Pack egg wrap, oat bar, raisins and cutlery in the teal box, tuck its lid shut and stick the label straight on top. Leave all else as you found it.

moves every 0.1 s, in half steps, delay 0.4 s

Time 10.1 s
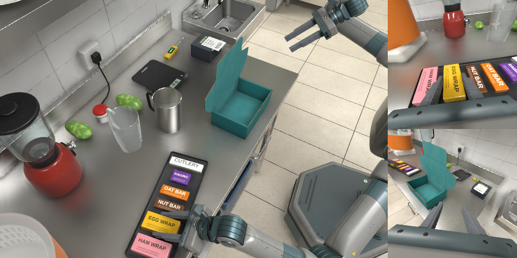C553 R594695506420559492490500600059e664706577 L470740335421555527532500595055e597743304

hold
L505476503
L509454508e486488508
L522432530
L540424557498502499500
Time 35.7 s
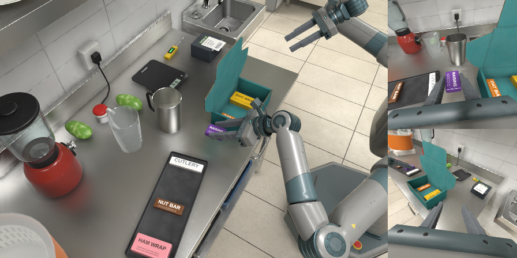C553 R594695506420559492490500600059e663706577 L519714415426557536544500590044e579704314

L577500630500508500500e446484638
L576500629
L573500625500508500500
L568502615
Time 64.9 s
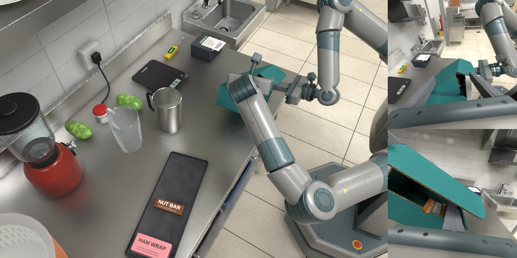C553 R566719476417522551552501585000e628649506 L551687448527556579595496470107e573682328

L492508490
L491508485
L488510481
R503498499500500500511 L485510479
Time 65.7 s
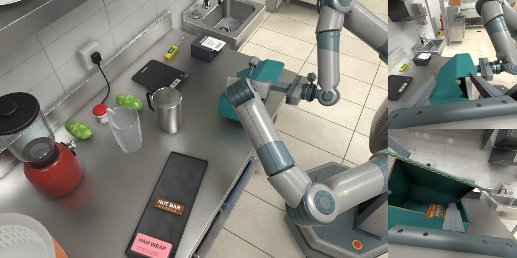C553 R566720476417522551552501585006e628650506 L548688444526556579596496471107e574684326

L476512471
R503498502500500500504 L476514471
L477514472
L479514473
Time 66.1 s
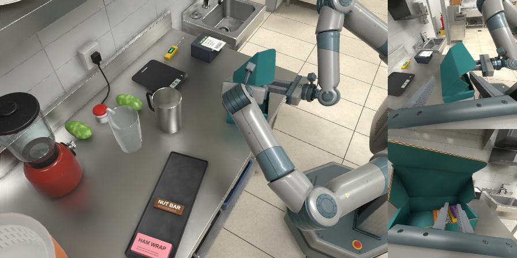C553 R566720476417522551552501585036e628650506 L544690440525556579596497471107e575684324

L480512476
R502498501 L482512480
L484510483
L490508487
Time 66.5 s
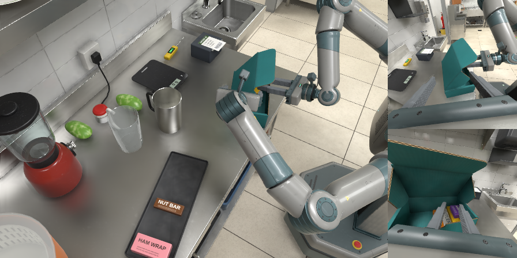C553 R566720476417522551552501585040e628649506 L540693435525556579596497472107e575686323

L492506490
hold
L499502497
hold
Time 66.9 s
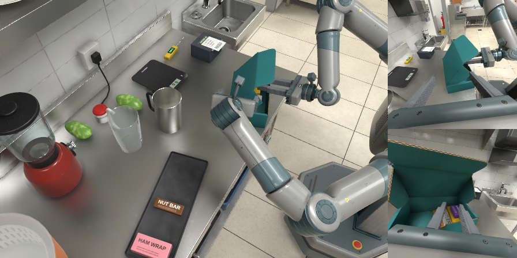C553 R566720476417522551552501585040e628649506 L537695432525556579596497472107e575688322

hold
hold
hold
hold
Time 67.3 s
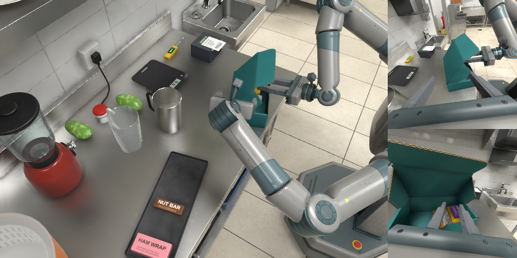C553 R566720476417522551552501585040e628649506 L536695431525556579596497472107e575688322

R503498502 L503496502
L504496505
R504500505
hold
R503500502
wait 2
L521506501500498500495
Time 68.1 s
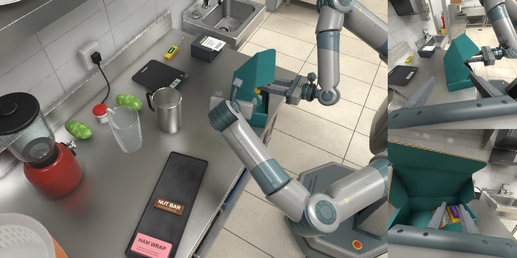C553 R566720476417522551552501585040e628650506 L536695431525556579596497472107e575688322

L541516502501496503500
L567530501501494503500
L584538500501494503495e537518440
L596546500501492503500e543514437
L600548501499492502495e546514437
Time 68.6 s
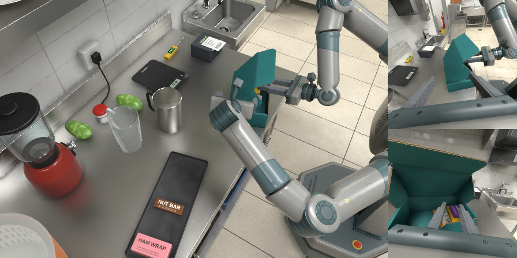C553 R566720476417522551552501585040e628650506 L538696431524557579596497472102e576689320

L602550502499492502500e542520444
L600548505499492502495e537522452
L587554518501494503500e525520466
L570554531501496503495e510512487
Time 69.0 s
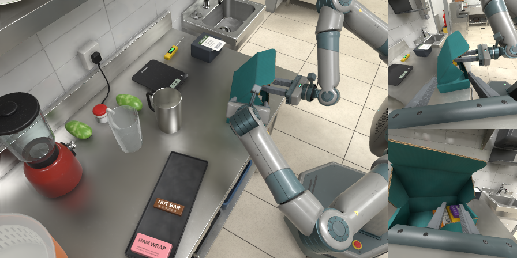C553 R566720476417522551552501585040e628650506 L552704431520557580597499477092e583691310

L546554547
L529552556500500500495
L516550562
L512548561500500500495
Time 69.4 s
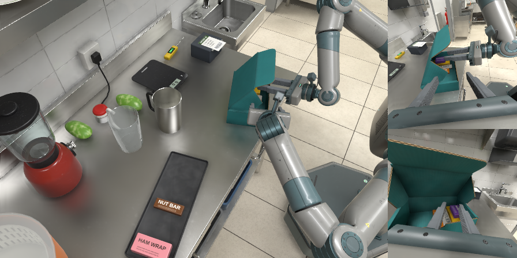C553 R566720476417522551552501585040e628650506 L566712433515557581598500481082e588694304

L509542555
L510538548500500500495
L509534543
R502498501 L507538537498500499495
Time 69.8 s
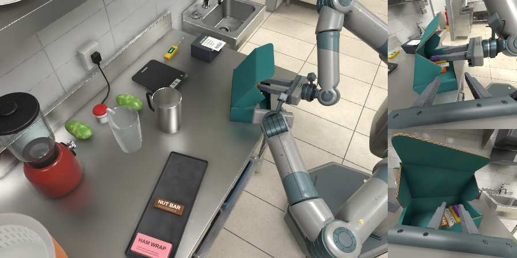C553 R566720476417522551552501585040e628650506 L570721442515557581598500481072e584695308

L507536535
L508534529497500498495
L506528520
L507522511498500496495
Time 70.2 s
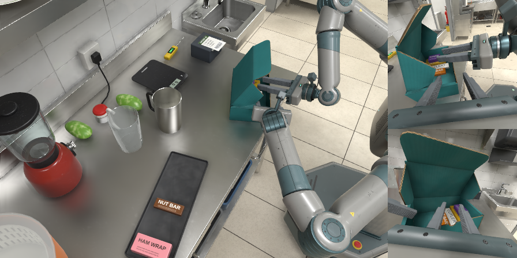C553 R566720476417522551552501585040e628650506 L571725450514556581598502481062e580696313

L505516503498500496500
L506512499498500496495
hold
L504508498498500496495
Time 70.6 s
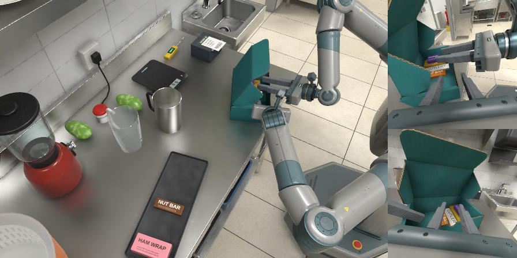C553 R566720476417522551552501585040e628650506 L571728454514557581598502481052e578696316

hold
L506508499499500497495
hold
L503508499499500497495
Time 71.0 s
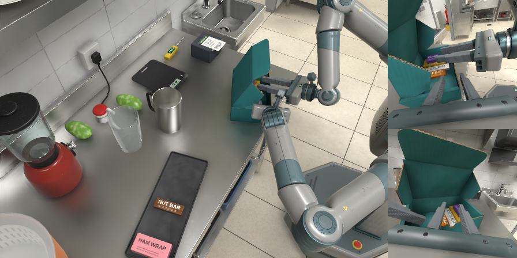C553 R566720476417522551552501585040e628650506 L571729454514557581598502481043e578696316

hold
L501510498499498497495
L501508498
L498510499499498497495
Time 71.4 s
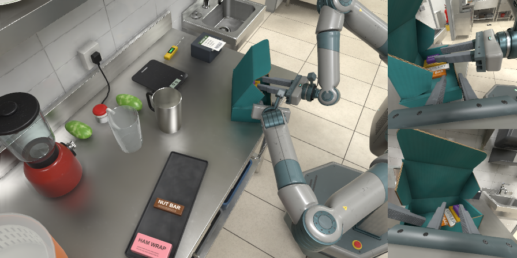C553 R566720476417522551552501585040e628650506 L571729454514557581598502481035e578696316

L498508499499500497500
L497508498499500497495
hold
L498510499499500497495
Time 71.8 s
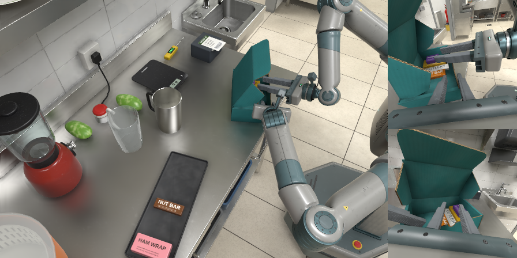C553 R566719476417522551552501585040e628650506 L572729454514557581598502481031e578696316

hold
L498510499499500497495
hold
L498510499499500497495
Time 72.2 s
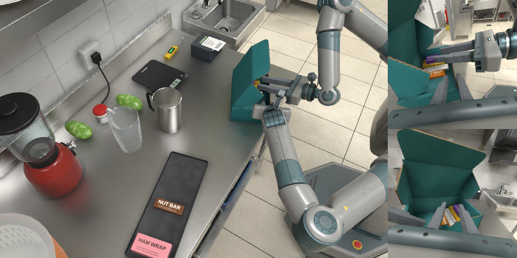C553 R566720476417522551552501585040e628650506 L572728454515557581598501481025e578696316

hold
L497510501500498500495
hold
L496510500500500500495
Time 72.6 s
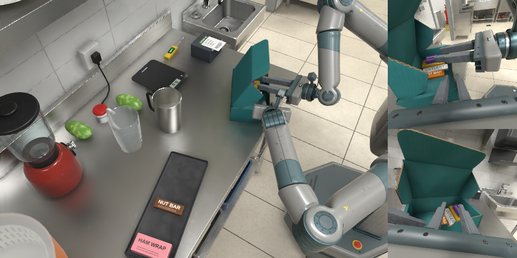C553 R566719476417522551552501585040e628650506 L572729454515557581598501481020e578696316

L497510501499500497500
L497510501499500497495
hold
L497510501499500497496
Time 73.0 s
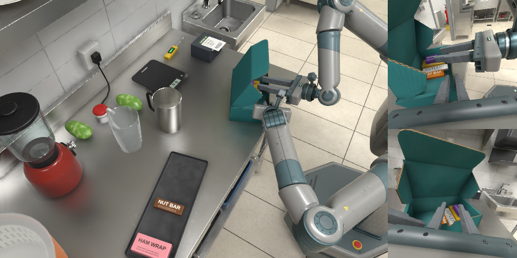C553 R566720476417522551552501585040e628650506 L572728454514557581598502482015e578696316

hold
L497510501499500497497
hold
L497510501500500500497
